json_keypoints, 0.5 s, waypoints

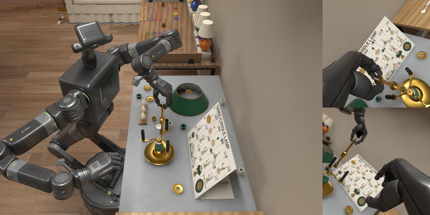R 323 -374 340, 36 54 -76, 42 64 65, 28, tips 15 17 124, 15 76 126, 7 44 74, -10 41 66, -21 39 59. L 389 -24 375, 0 0 -100, -100 5 0, 15, tips 15 -30 124, 24 -61 126, 5 -61 125, -10 -43 56, -22 -42 51. Base. Camera 681 -864 1197, -24 69 -69, 94 33 0
{"right": {"points": [280.5, -438.8, 431.7, 313.4, -388.8, 325.0, 333.3, -358.6, 355.8], "thumb": [15.3, 17.3, 124.4], "index": [14.9, 75.8, 125.6], "middle": [6.6, 43.8, 73.8], "ring": [-9.8, 40.7, 65.7], "little": [-21.2, 39.3, 59.3]}, "left": {"points": [389.2, -23.9, 495.3, 371.2, -23.0, 375.3, 406.6, -24.8, 375.3], "thumb": [15.2, -30.4, 124.1], "index": [23.9, -60.9, 125.8], "middle": [5.4, -60.9, 125.1], "ring": [-10.0, -43.3, 55.7], "little": [-21.9, -41.6, 50.8]}, "base": [0.0, 0.0, 0.000]}

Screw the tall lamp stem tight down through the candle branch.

{"right": {"points": [280.6, -438.7, 431.7, 313.6, -388.7, 325.0, 333.3, -358.7, 355.7], "thumb": [15.1, 17.1, 124.4], "index": [14.9, 75.9, 125.6], "middle": [6.6, 43.4, 73.1], "ring": [-9.8, 40.7, 65.8], "little": [-20.9, 39.4, 59.4]}, "left": {"points": [380.5, -29.3, 491.8, 371.0, -28.8, 371.7, 391.6, -29.8, 371.9], "thumb": [18.1, -51.5, 116.8], "index": [22.0, -48.7, 120.7], "middle": [6.1, -51.2, 120.0], "ring": [-10.4, -42.9, 55.9], "little": [-21.4, -41.4, 51.0]}, "base": [0.1, 0.0, 0.000]}
